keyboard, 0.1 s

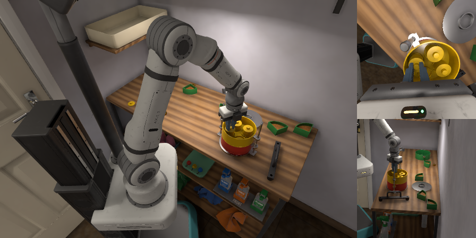R 187 686 635, -1 100 0, 94 0 34, 14. Base. Camera 810, -5 70 72, 100 7 0

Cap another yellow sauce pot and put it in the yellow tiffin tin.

> f3 x14
